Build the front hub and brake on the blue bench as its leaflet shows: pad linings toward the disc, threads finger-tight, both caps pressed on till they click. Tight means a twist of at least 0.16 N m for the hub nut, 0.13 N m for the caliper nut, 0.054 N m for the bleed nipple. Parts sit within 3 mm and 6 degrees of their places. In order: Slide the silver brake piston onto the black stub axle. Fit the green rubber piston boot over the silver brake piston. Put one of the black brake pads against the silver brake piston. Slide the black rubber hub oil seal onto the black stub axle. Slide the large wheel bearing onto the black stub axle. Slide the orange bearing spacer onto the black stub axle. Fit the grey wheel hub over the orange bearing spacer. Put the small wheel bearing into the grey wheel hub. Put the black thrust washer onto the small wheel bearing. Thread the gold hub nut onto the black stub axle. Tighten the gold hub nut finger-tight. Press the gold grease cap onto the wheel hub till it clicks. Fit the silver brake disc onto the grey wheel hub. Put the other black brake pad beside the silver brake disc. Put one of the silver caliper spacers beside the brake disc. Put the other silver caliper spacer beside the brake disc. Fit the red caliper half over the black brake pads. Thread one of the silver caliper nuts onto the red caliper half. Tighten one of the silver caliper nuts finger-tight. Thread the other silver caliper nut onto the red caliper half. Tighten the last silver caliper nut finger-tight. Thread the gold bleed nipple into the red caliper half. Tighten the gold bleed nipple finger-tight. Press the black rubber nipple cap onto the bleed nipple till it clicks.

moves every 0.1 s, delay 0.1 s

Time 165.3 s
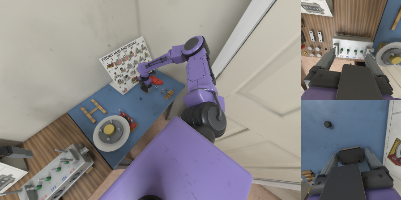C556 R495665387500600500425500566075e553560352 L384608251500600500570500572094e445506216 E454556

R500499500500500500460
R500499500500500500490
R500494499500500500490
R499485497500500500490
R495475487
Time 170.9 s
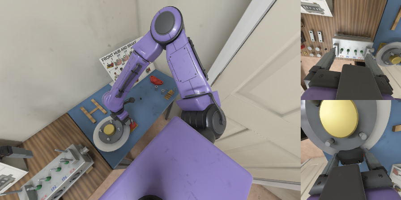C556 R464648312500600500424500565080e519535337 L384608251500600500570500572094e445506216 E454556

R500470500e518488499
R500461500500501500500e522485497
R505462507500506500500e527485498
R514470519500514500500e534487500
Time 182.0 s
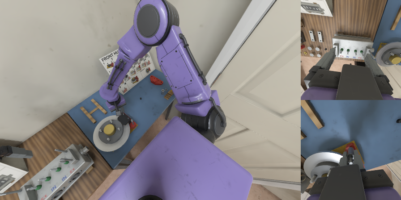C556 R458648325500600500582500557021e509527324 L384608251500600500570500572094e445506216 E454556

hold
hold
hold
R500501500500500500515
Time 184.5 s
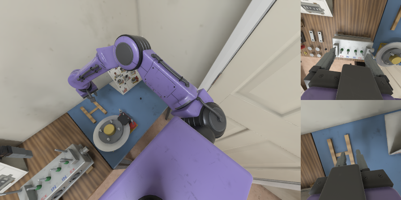C556 R404640351474594523566500575034e490548322 L384608251500600500570500572094e445506216 E454556

R473517513503497504500
R485512507
hold
R498503501501500501500
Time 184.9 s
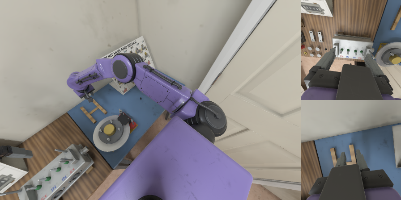C556 R397645355471592524564500577034e487558321 L384607251500600500570500572094e445506216 E454556

R500500500
hold
hold
hold
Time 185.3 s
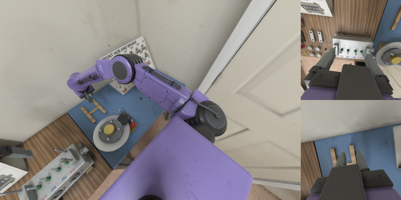C556 R397645355470592525565500576034e486557321 L384607251500600500570500572094e445506216 E454556

R502493496499500499500
R505488489497500497500
R511486473494500494500
R518491457492500491500
R523497446491500489500e502480494
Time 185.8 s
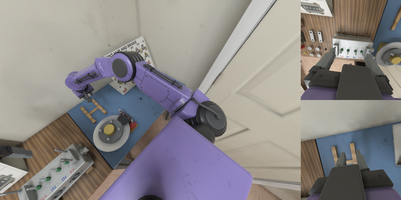C556 R399641350474594522565500576034e487552320 L384608251500600500570500572094e445506216 E454556

R525502440490500487500e502483492
R526505439489500487500e500488493
R526506439489500487500e498491492
R525507442490500487500e498494492
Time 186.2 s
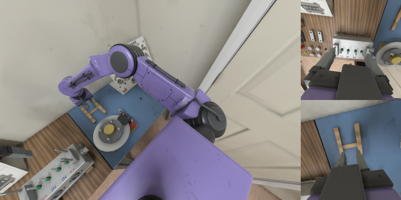C556 R407642331486598511565500576034e488547318 L384608251500600500570500572094e445506216 E454556

R523509445490500488500
R518510457493500491500
R513510469495500494500
R507508484
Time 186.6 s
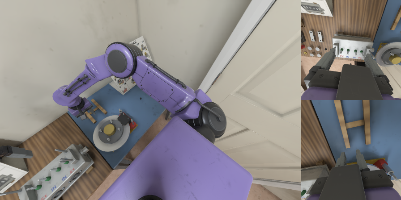C556 R414645314498600502565500576034e487546315 L384608251500600500570500572094e445506216 E454556

hold
hold
R501500500
hold
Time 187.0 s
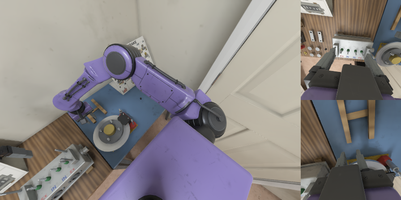C556 R415646311500600500565500576034e486547315 L384608251500600500570500572094e445506216 E454556

hold
R500489500
R500478500
R500463500
R500457499
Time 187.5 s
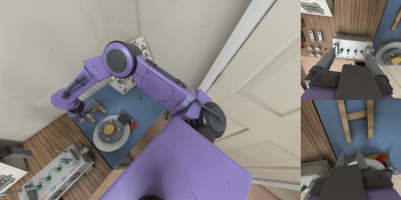C556 R415641311500600500565500576034e488543315 L384608251500600500570500572094e445506216 E454556

R500460500
R500469500
R500482500
hold
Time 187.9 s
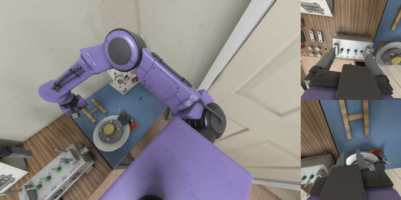C556 R415629312500600501565500576034e491537314 L384608251500600500570500572094e445506216 E454556

hold
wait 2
R498495505501500501500
R495491512502500503500
R489495529505500506500e504502508
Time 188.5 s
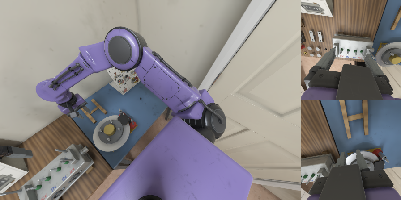C556 R415628312500600501565500576034e491537314 L384608251500600500570500572094e445506216 E454556

R483505543507500509500
R479516555509500511500
R476523559510500512500
R475526561511500513500
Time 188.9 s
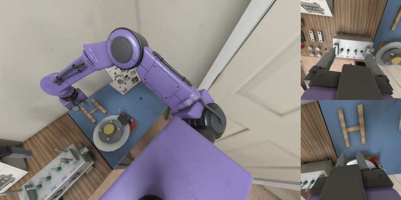C556 R409630326490599508565500576034e491541317 L384608251500600500570500572094e445506216 E454556

R475527560511500513500
R476526558511499513500
R479526554510500512500e494532511
R484523542508500509500
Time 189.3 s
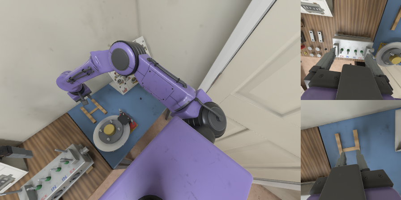C556 R401638345477595519564500576034e488551321 L384608251500600500570500572094e445506216 E454556

R489520530505500506500
R493513516
hold
R499502501501500501500
